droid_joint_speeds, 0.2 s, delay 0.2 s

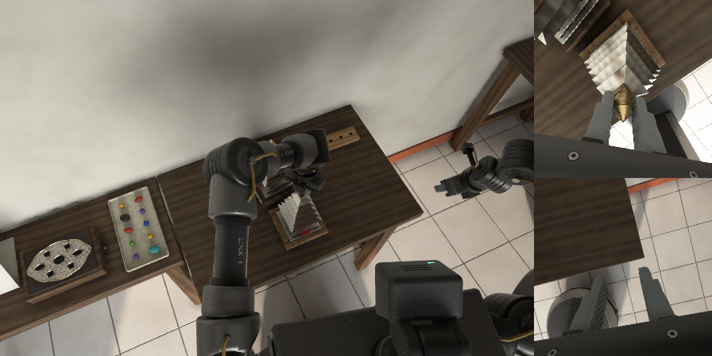R joints 106 68 -115 124 -63 -14 -49, 477 -399 1053, 35 8 -93, 20 -98 0, 36. L joints 107 -6 -127 81 -53 22 -40, 546 13 1023, 0 0 -100, -62 -78 0, 21. Torso joints 848. Base. Camera 39 190 2095, 47 -6 -88, -17 -99 -2

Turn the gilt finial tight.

[0.00, 0.00, 0.00, 0.00, 0.00, 0.00, 0.00, 0.67, -0.01, 0.00, 0.01, -0.01, -0.02, 0.00, -1.97, 1.00, 0.001, 0.000, 0.000, 0.00]
